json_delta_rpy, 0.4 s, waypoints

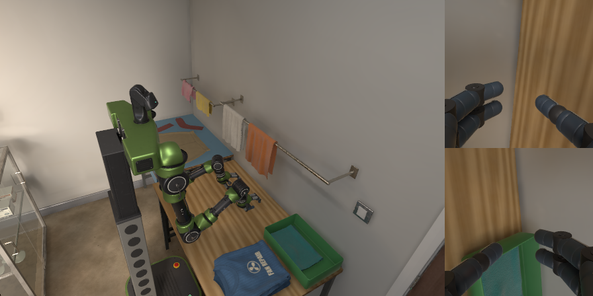R 576 -197 232, 78 11 -61, 62 0 79, 34, tips 0 -26 146, 12 25 147, -12 25 147. L 575 14 232, 78 -10 -61, -62 0 -79, 34, tips 0 26 145, 12 -25 146, -12 -25 147. Base. Camera -167 -1091 1349, 42 73 -54, 88 -48 3

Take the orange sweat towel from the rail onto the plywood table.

{"right": {"position": {"x": 21.2, "y": 49.5, "z": 0.0}, "rotation": {"roll": 0.5, "pitch": -28.8, "yaw": 2.6}, "thumb": {"thumb_x": 0.0, "thumb_y": -0.5, "thumb_z": -0.1}, "index": {"index_x": 0.0, "index_y": 0.1, "index_z": -0.1}, "middle": {"middle_x": 0.0, "middle_y": 0.1, "middle_z": -0.1}}, "left": {"position": {"x": 22.7, "y": 44.7, "z": 7.3}, "rotation": {"roll": -0.4, "pitch": -28.5, "yaw": -3.0}, "thumb": {"thumb_x": 0.0, "thumb_y": 0.1, "thumb_z": 0.0}, "index": {"index_x": 0.0, "index_y": -0.6, "index_z": -0.1}, "middle": {"middle_x": 0.0, "middle_y": -0.1, "middle_z": -0.1}}, "base": {"forward": -0.1, "left": 0.0, "turn_left": 0.0}}
